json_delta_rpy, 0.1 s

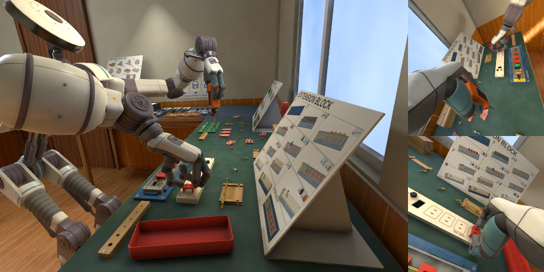R 753 -162 32, 4 0 -100, 100 8 4, 12, tips 24 35 134, 26 79 136, 8 56 79. L 703 288 241, -1 0 -100, -64 77 1, 36, tips 22 -29 153, 30 -85 154, 6 -86 154. Base. Camera 975 -629 329, -33 90 -28, 95 32 -6

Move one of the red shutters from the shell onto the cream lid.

{"right": {"grip": 0.00, "thumb": {"thumb_x": 0.7, "thumb_y": -2.5, "thumb_z": 1.6}, "index": {"index_x": -0.2, "index_y": 3.3, "index_z": 2.0}}, "left": {"grip": 0.18}}
